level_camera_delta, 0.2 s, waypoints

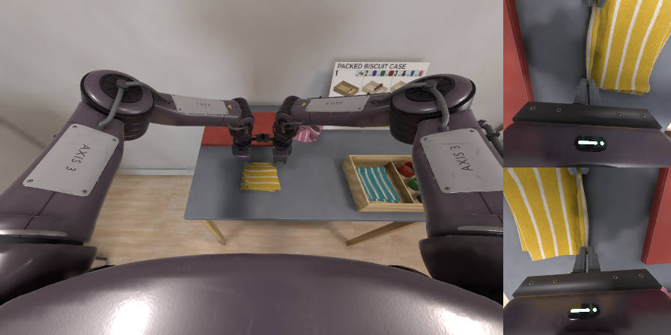R 103 604 427, -8 100 0, 0 0 100, 4. L -24 604 427, 7 100 0, 0 0 -100, 4. Base. Head 0 56. Camera 627, 0 83 55, 100 0 0

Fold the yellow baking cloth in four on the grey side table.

R500500505499500499534 L500500505499500500534 B500500500 E498499
